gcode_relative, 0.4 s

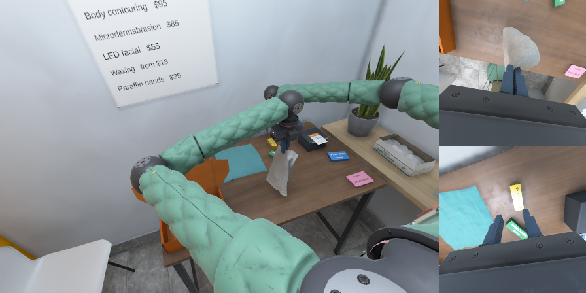R 943 -223 140, 0 0 -100, -14 -99 0, 39. L 610 -65 287, 1 0 -100, -8 -100 0, 3. Base. Camera 100 354 856, 74 -22 -64, -38 -92 -12

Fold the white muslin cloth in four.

T1 G91 G1 X0.1 Y-0.4 Z-0.2 A0.1 B0.0 C0.0 S39.0
T2 G91 G1 X-5.7 Y-64.8 Z-12.1 A0.0 B0.0 C0.0 S0.0
